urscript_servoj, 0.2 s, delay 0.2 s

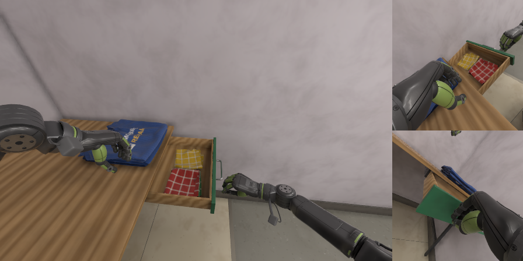R joints 27 47 -50 85 141 -36 -99, 482 -127 724, 28 58 -77, 31 70 64, 0, tips 14 41 123, 22 51 125, 4 50 124, -12 51 122, -28 53 109. L joints 84 76 -66 129 85 -67 31, 406 221 987, 2 -11 -99, -89 44 -7, 30, tips 15 -24 124, 21 -69 126, 4 -70 125, -12 -70 122, -28 -72 109. Torso joints 335. Base. Head 0 36. Camera 109 0 1319, 81 0 -59, 0 -100 0
servoj([0.4723, 0.8172, -0.8781, 1.4854, 2.4635, -0.6196, -1.7196]) # right
rq_move(255) # right
set_thumb([0.014, 0.041, 0.123]) # right
set_index([0.022, 0.051, 0.125]) # right
set_middle([0.004, 0.050, 0.124]) # right
set_ring([-0.012, 0.051, 0.122]) # right
set_little([-0.028, 0.053, 0.109]) # right
servoj([1.4706, 1.3181, -1.1449, 2.2560, 1.4911, -1.1725, 0.5461]) # left
rq_move(174) # left
set_thumb([0.015, -0.024, 0.124]) # left
set_index([0.021, -0.069, 0.126]) # left
set_middle([0.004, -0.070, 0.125]) # left
set_ring([-0.012, -0.070, 0.122]) # left
set_little([-0.028, -0.072, 0.109]) # left
set_torso([0.335])
set_base([0.000, 0.000, 0.0000])
set_head([0.0005, 0.6284])

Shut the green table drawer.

servoj([0.4715, 0.7838, -0.8860, 1.4659, 2.4457, -0.6077, -1.7261]) # right
set_thumb([0.015, 0.043, 0.122]) # right
set_index([0.021, 0.048, 0.125]) # right
set_middle([0.005, 0.049, 0.124]) # right
set_ring([-0.013, -0.069, 0.122]) # left
set_base([0.000, 0.000, 0.0002])
set_head([0.0005, 0.6302])
